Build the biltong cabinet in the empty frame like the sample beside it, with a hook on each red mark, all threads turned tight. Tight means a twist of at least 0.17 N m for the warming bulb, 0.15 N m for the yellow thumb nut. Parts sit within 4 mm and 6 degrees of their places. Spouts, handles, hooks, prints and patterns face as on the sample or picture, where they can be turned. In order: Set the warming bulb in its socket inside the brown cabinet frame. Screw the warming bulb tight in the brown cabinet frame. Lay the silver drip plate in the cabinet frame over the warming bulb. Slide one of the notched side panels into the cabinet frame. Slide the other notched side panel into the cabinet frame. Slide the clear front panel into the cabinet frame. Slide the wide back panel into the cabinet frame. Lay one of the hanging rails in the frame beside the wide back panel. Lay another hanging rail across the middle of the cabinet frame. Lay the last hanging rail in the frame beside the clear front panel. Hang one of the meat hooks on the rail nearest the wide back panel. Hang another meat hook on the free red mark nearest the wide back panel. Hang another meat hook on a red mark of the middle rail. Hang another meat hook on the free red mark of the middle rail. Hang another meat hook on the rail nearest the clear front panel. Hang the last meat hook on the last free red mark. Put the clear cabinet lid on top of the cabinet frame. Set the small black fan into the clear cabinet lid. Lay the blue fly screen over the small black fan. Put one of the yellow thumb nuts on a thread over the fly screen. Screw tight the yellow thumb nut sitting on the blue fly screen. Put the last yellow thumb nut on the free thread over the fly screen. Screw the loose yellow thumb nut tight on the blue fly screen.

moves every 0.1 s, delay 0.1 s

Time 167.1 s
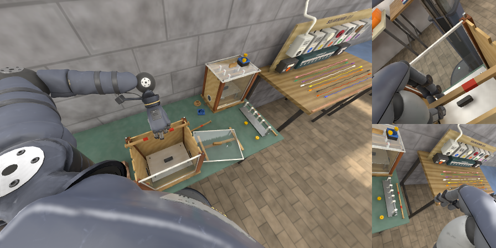C556 R619537305500600500536500593096t515488623i521606624m504606625r487607622l472604602e616503203 L467622318501600498461502592005t516466624i525446625m507446625r490457556l478458551e389556319 E521556

L502503498499499502500
L503504497499498502500
L503504497499498502500
L502504498499499502500
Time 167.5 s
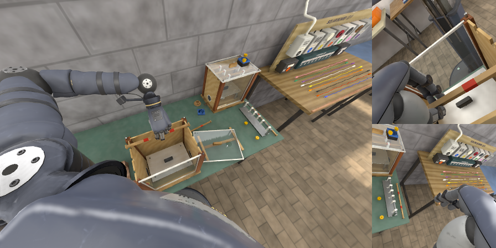C556 R619537305500600500536500593096t515488623i521606624m504606625r487607622l472604602e616503203 L467623317499600497460502592005t516466624i525446625m507446625r490457556l478458551e390556320 E521556

L501504499
L500504500
L500504501
L499504502
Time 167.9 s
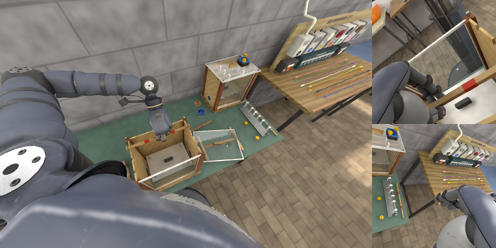C556 R619537305500600500536500593096t515488623i521606624m504606625r487607622l472604602e616503203 L468625316497600496459502591005t516466624i525446625m507446625r490457556l478458551e391557320 E521556

L498503503
L498503505
L498504505
L498503504
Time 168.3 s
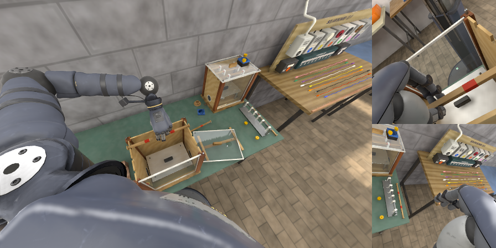C556 R619537305500600500536500593096t515488623i521606624m504606625r487607622l472604602e616503204 L467626318497600497459502591005t516466624i525446625m507446625r490457556l478458551e391558321 E521556

L499503501
L500505500
L500506499
L500505499
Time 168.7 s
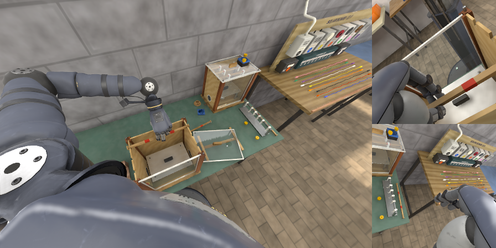C556 R619537305500600500536500593096t515488623i521606624m504606625r487607622l472604602e616503204 L467628318497600497459502591005t516466624i525446626m507446626r490457556l478458551e391558321 E521556

L501504498
hold
hold
hold
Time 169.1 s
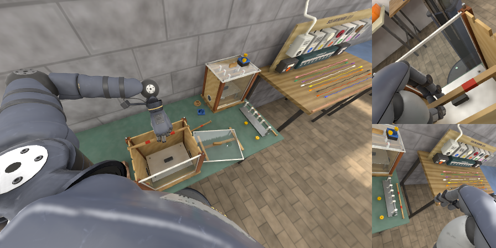C556 R619537305500600500536500593096t515488623i521606624m504606625r487607622l472604602e616503203 L468629318497600496459502591005t516466624i525446625m507446625r490457556l478458551e392559321 E521556

hold
Lt501490497i498505498m499504498
Lt500499500i500501500m500501500
Lt500501500i500499500m500499500
Lt500502500i500497500m500497500
Lt500503500i500496500m500496500
Lt500506500i500491500m500491500r500501502l500501501
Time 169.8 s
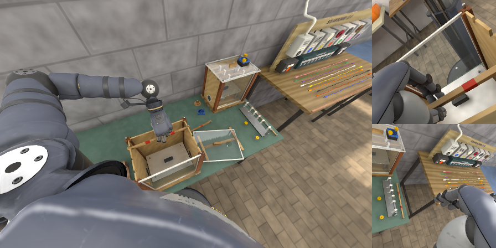C556 R619537305500600500536500593096t515488623i521606624m504606625r487607622l472604602e616503203 L467629318497600497459502591010t516468625i525444626m507443626r490457556l478458551e391559321 E521556

Lt499504500r500502504l500502504
L500500500t499500500i499495500m499495500r500501503l501503504
Lr500501506l501501505
hold
